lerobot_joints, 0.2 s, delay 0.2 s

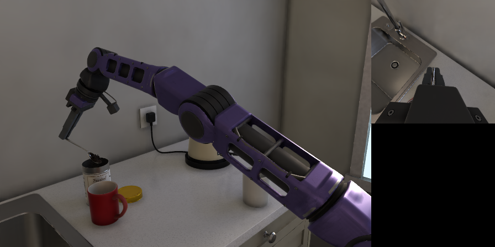R joints -5 57 -19 27 35 68 -33, 806 68 221, 51 27 -82, 45 -89 -2, 8. Torso joints 101. Camera -23 496 503, 63 -72 -29, -76 -65 -2
{"j1.pos": -4.9, "j2.pos": 56.7, "j3.pos": -19.2, "j4.pos": 27.1, "j5.pos": 35.2, "j6.pos": 67.7, "j7.pos": -32.7, "grip.pos": 10, "t1.pos": 101.1}

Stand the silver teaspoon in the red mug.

{"j1.pos": -8.3, "j2.pos": 56.3, "j3.pos": -16.7, "j4.pos": 29.2, "j5.pos": 32.8, "j6.pos": 75.4, "j7.pos": -43.0, "grip.pos": 0, "t1.pos": 101.1}
